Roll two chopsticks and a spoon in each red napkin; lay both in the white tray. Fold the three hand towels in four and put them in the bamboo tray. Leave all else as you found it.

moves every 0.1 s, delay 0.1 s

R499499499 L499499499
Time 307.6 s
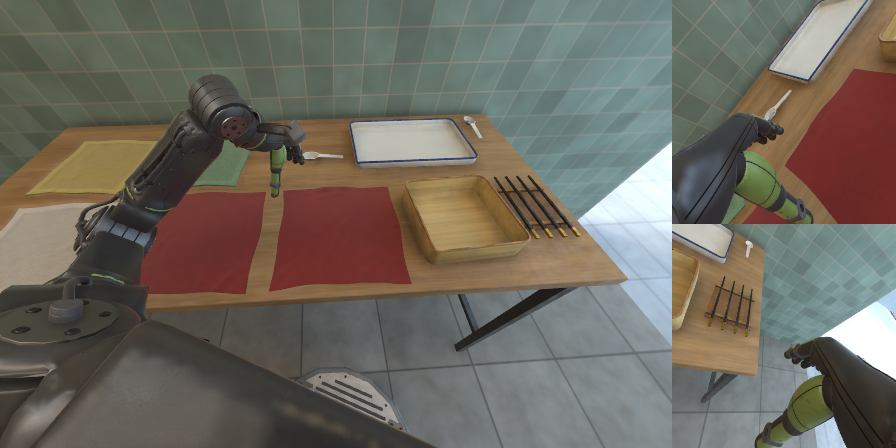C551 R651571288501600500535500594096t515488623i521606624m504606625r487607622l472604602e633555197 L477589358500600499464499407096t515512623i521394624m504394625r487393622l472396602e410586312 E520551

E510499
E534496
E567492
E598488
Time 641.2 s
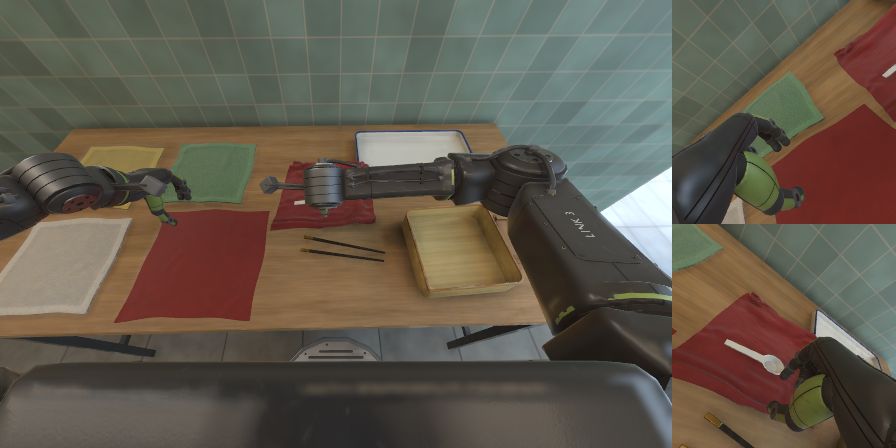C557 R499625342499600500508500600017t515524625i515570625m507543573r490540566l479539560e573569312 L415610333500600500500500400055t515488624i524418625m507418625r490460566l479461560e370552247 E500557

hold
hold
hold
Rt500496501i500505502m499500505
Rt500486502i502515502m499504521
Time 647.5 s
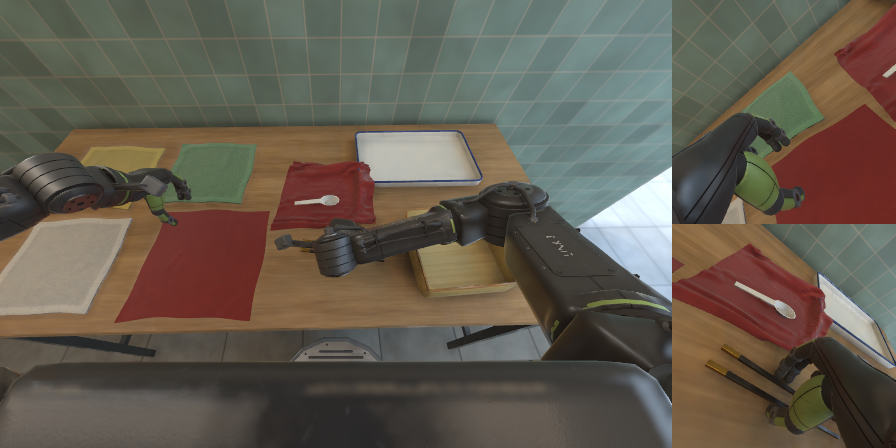C557 R506643322500600500518500598034t515520625i524568625m506569626r490541566l478539559e575582307 L415610333500600500501500400055t515488624i524418625m507418625r490460566l479461560e370552247 E500557

Rt500506500i500495500m500495500
Rt500506500i500495500m500494500
Rt500506500i500495500m500494500
Rt500507500i500494500m500494500
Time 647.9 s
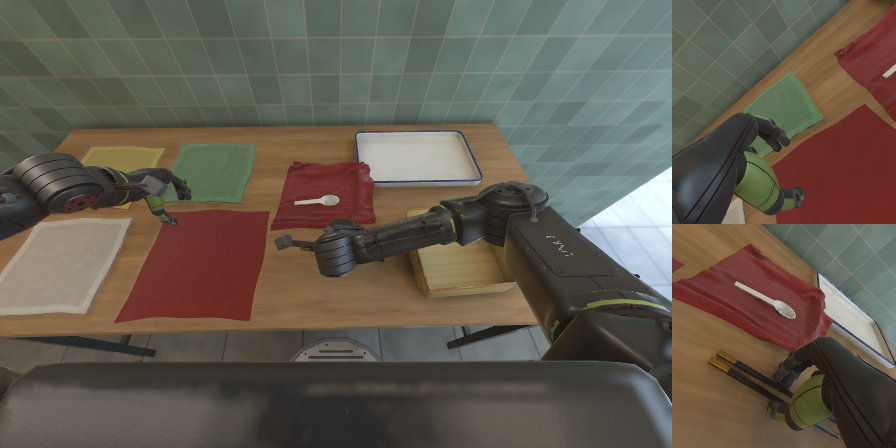C557 R506643322500600500518500598020t515526625i524561626m506561626r490541566l478539559e575582307 L415610333500600500501500400055t515488624i524418625m507418625r490460566l479461560e370552247 E500557

Rt500507500i500494500m500494500
Rt500507500i500494500m500494500
Rt500503499i500494499m500499499
Rt500507498i500498499m500498498
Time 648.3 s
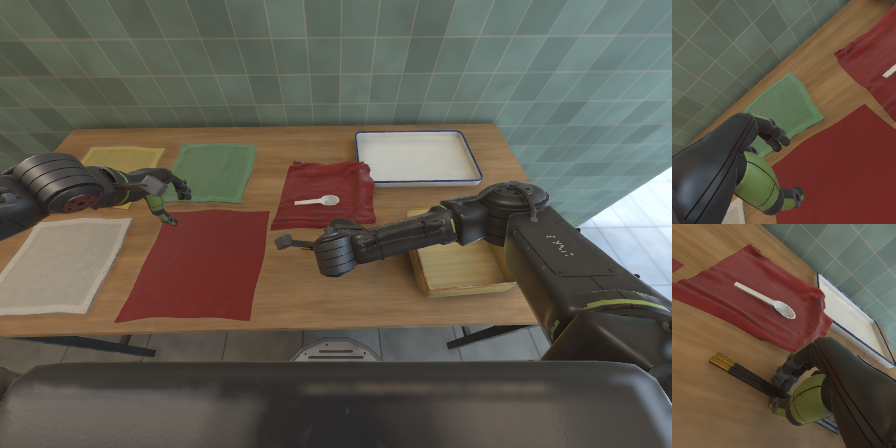C557 R506643322500600501518499598012t515529626i524556626m506556626r490541566l478539559e575582307 L415610333500600500501500400055t515488624i524418625m507418625r490460566l479461560e370552247 E500557

R501500499t501512496i499497498m500496497r500500498l501500499
Rt501516496i498495498m500494498r500500497l501500497
Rt502516495i498493497m500493497r500500497
Rm499493497r500500497l501500497
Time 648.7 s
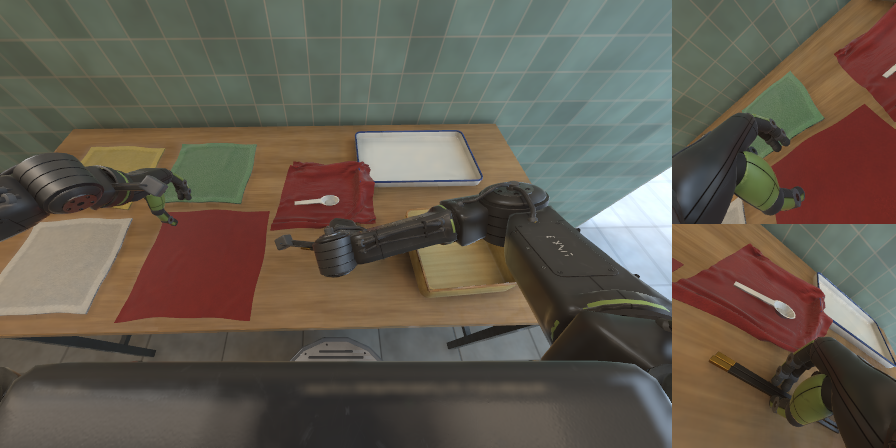C557 R506643322500600501518499598010t515531625i524556626m507556625r490541563l479539557e575582307 L415610333500600500500500400055t515488624i524418625m507418625r490460566l479461560e370552247 E500557

Rr500500497
Rt501514496r500500497l500500498
Rt501511497i499494498m500494498r500500497l500500498
R501495500l500500498
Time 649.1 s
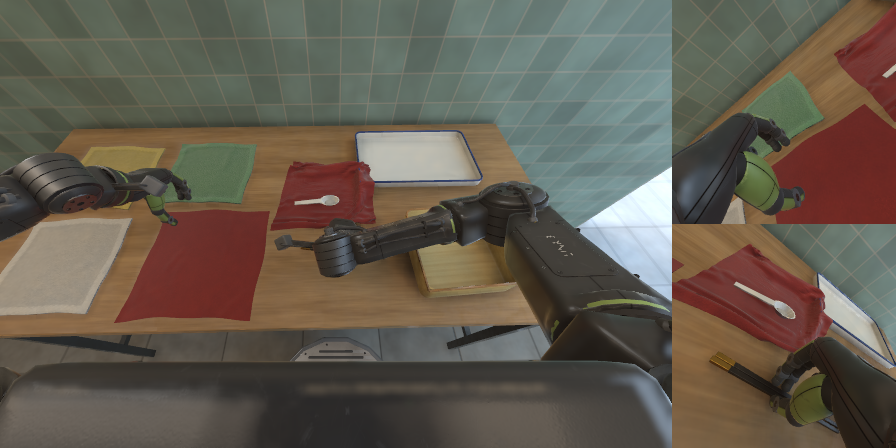C557 R506643322500600501518499598009t515531624i524556625m506556625r490540560l479539555e575582307 L415610333500600500501500400055t515488624i524418625m507418625r490460566l479461560e370552247 E500557

R501486500499500500500r499501498l500501498
R501480502t501508498i499497499m500496498l500501499
R500481506t500503499r500501500l500501500
R498486512500499500500t500503500i500499500m500499500r500501500
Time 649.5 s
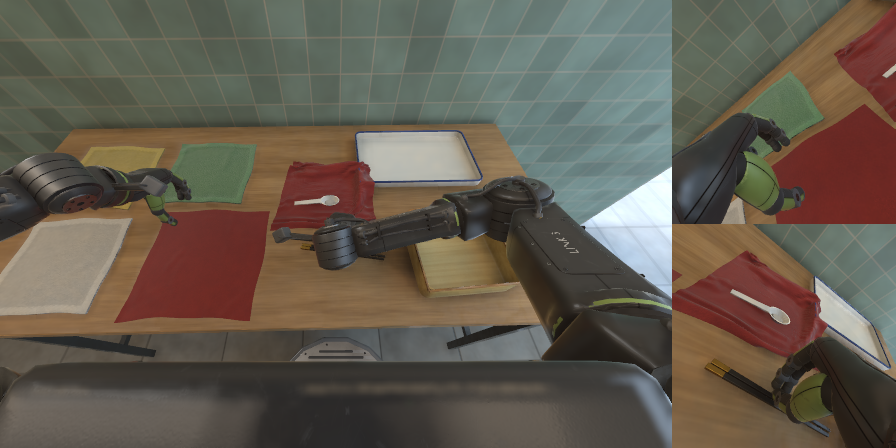C557 R505637323500600500517500598000t516540622i523551624m506551624r490541558l479541553e576579308 L415610333500600500501500400055t515488624i524418625m507418625r490460566l479461560e370552247 E500557

R495488520500497500500t499498502i501499501m500499502r500499508l500498507
R493490526500495500500t500499502e498486506
R491491531500495501500t500501501e497486506
R491494532500495501500t500504500e495488505
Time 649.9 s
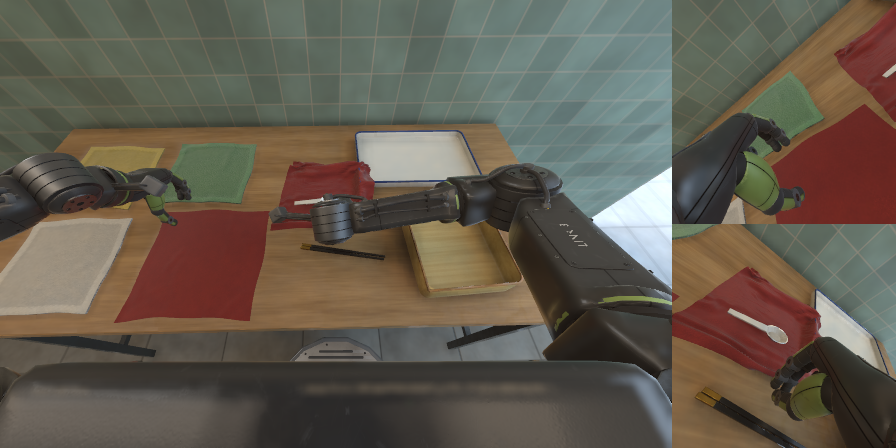C557 R503633333500600500512500599000t515539624i524551625m506551626r490540565l478538559e576575310 L415610333500600500501500400055t515488624i524418625m507418625r490460566l479461560e370552247 E500557

R492496531500495500500t500501500m500499499e494491504
R494498529500495500500t500506498i499497499m500497498r500500499l501501499
R494501527500496500500t501511496i498494498m499494497r500500497l501501497
R494503525501496500500t501510497m499495498
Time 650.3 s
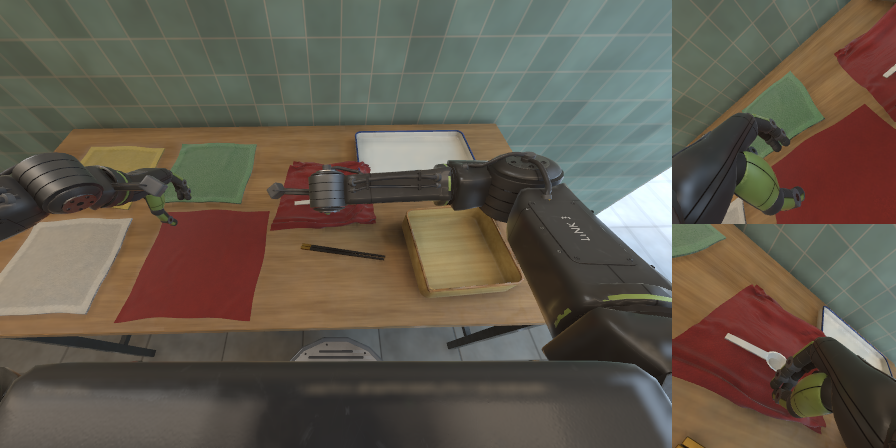C557 R499632347500600499505501600000t515541624i524550625m507550625r490540565l479539559e573571311 L415610333500600500501500400055t515488624i524418625m507418625r490460566l479461560e370552246 E500557

R494504524501496500500t500502499i500498499m500499499r500500497l501500497
R495505523500497501500r500500497
R496507521500497501500i500499500l500501498
R497506515r500501498
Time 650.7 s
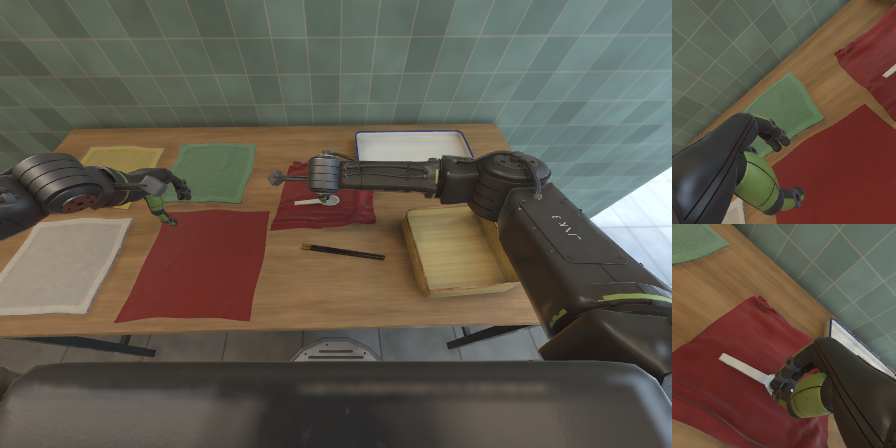C557 R497635358500600499500501600000t515541624i524550625m506550625r490540561l479539555e570572312 L416610333500600500501500400055t515488624i524418625m507418625r490460566l479461560e371552246 E500557

R499502506501499500500r500501499
Rr500501500
hold
hold
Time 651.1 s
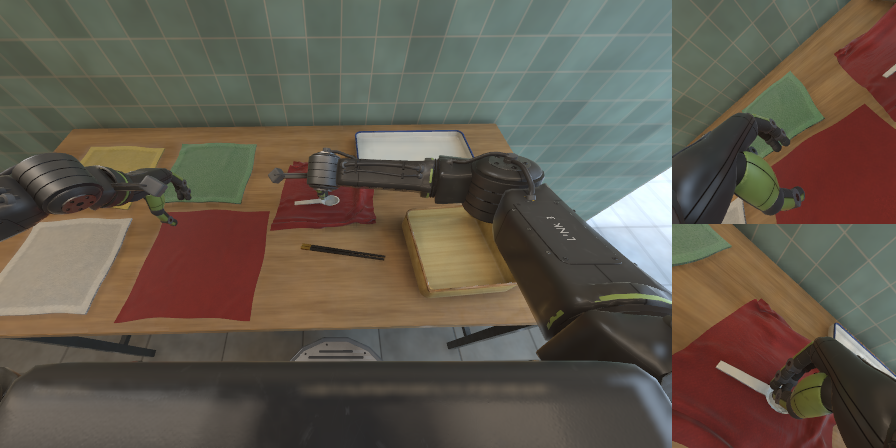C557 R496636361500600500498500600000t515541624i524550625m507550625r490541560l479540554e568572312 L416610333500600500501500400055t515488624i524418625m507418625r490460566l479461560e371552246 E500557

R504493490500501500500t500502500i499500500m500499500l500500501e503495501
R506488480500502500500t500496500i501506500m500506500r500500502l500500502e508493501
R507486474501503500500t500489500i501512500m501513500r500499505l501498503
R508489471500504500500t500487501i500515500m500515501r500499505l500499504
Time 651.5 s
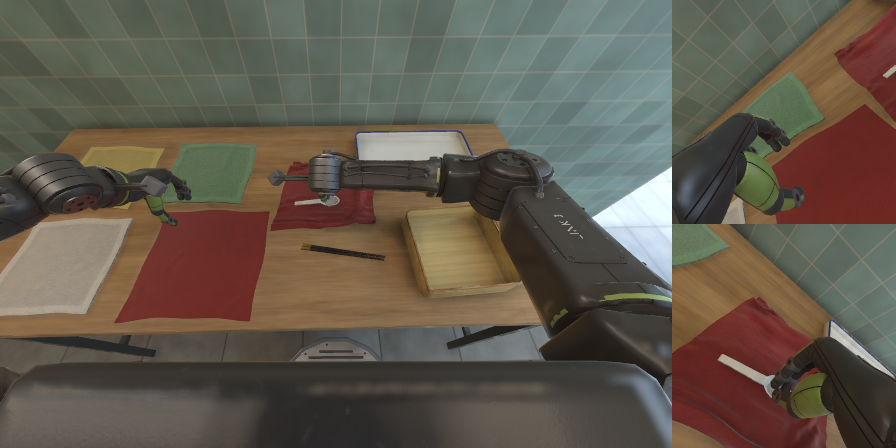C557 R497633355500600500500500600000t515539624i524553625m507553625r490541562l478540556e570571312 L416610333500600500501500400055t515488624i524418625m507418625r490460566l479461560e371552246 E500557

R509492469500504500500r500499503l500499503
R509496468500504500500t500495500m499505500
R509499467500504500500e506503498
R509500467500504500500m500501500e504503498
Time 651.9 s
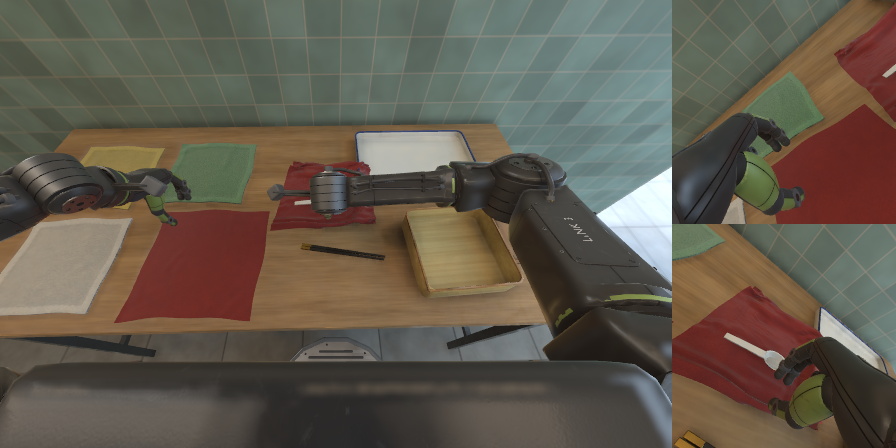C557 R501630342500600500506500600024t515527625i524566626m506566625r490540566l478539559e574572311 L415610333500600500501500400055t515488624i524418625m507418625r490460566l479461560e370552246 E500557

R509500468500504500500e503505498
R509501469500504500500
R508502471499504500500
R507502475499504500500
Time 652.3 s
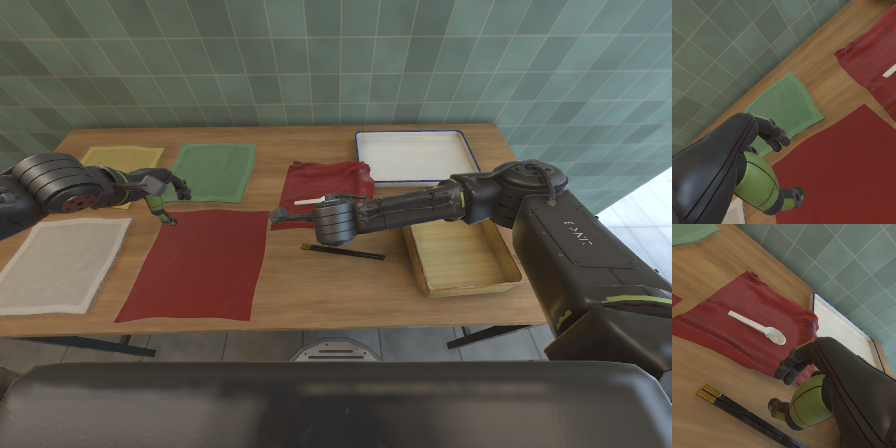C557 R504631328500600501513499599025t515527624i524566626m506567625r490540566l478539559e576574310 L415610333500600500501500400055t515488624i524418625m507418625r490460566l479461560e370552247 E500557

R505501485
hold
hold
hold
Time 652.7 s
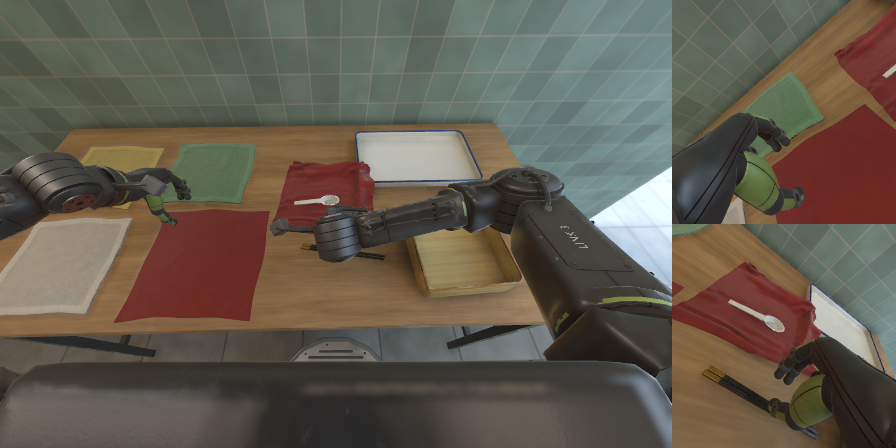C557 R505631323500600500515500599025t515527624i524566626m506567625r490540566l478539559e577576309 L415610333500600500501500400055t515488624i524418625m507418625r490460566l479461560e370552247 E500557

Ri500501500
Rt500496501i500506501m499496498
Rt500484502i498519502m499484486
Rt500471501i495530500m499479469
Rt500468498i495530497m500482461
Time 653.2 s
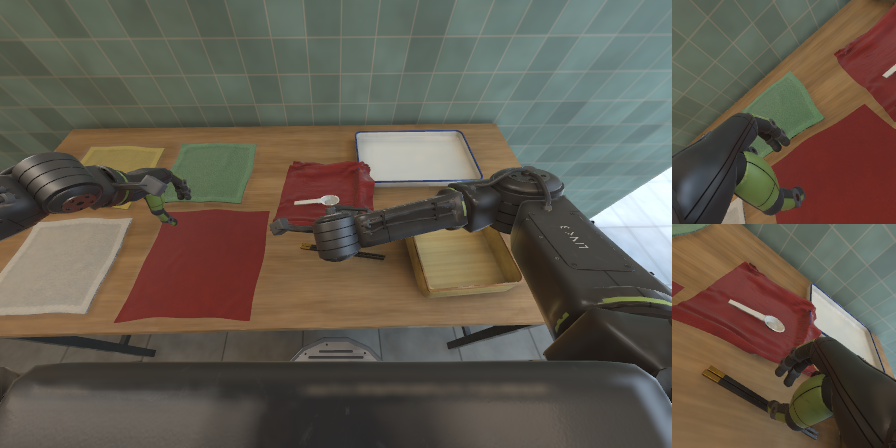C557 R505631323500600500515500599031t515521625i523575627m506560620r490540566l478539559e577576309 L415610333500600500500500400055t515488624i524418625m507418625r490460566l479461560e370552247 E500557

Rt500477496i494519496m501493470
Rm501500483
Rt500496499m501501492
Rm500500496
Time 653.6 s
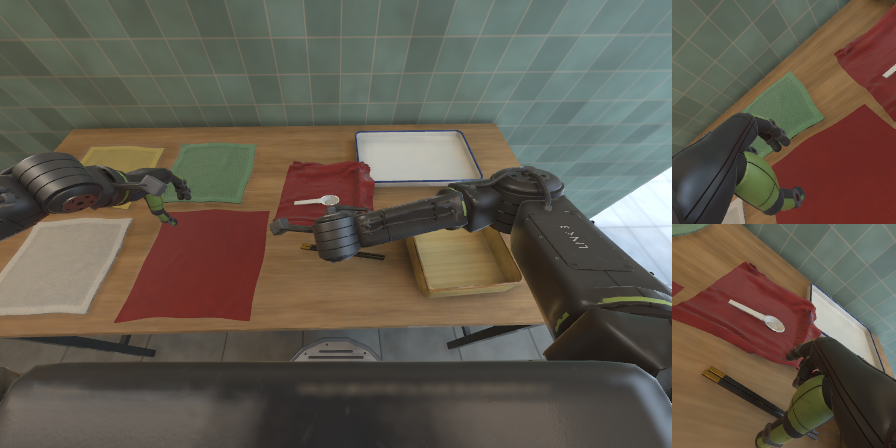C557 R505631323500600500515500599070t515489623i516605624m506543579r490540566l478539559e577576309 L415610333500600500501500400055t515488624i524418625m507418625r490460566l479461560e370552247 E500557

hold
R501500499t500513502i499486502
R501502498t500511501i499482497
R501505497t500512500i500485495
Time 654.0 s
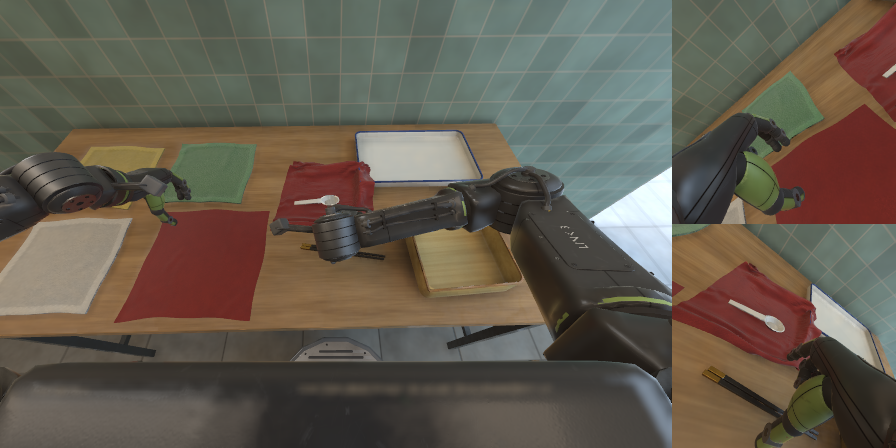C557 R505632323500600500515500599060t515495625i515596625m506543575r490540566l478539559e577577309 L415610333500600500501500400055t515488624i524418625m507418625r490460566l479461560e370552247 E500557

R501506497t500509496i501486483
R501506497t500511490i501489486
R501506496501500500500t500512484i501490491
R501507496t501509486i502491498
